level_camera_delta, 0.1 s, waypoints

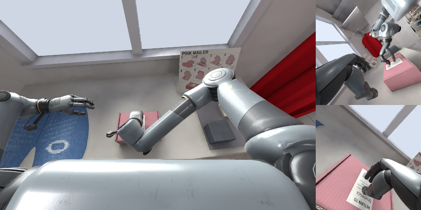R -123 560 226, -1 100 2, -5 -3 100, 21, tips 17 28 123, 25 65 125, 6 65 125, -14 65 121. L -364 471 262, 54 82 18, -78 57 -25, 62, tips 16 -7 124, 27 -86 125, 6 -86 124, -13 -40 67. Base. Camera 667, 0 85 52, 100 0 0

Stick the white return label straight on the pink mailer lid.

R500503524499500499501t500501500i500499500m500500500r500500500 L500500500499501499501t500500500i500500500m500499500r500500500 B500500500
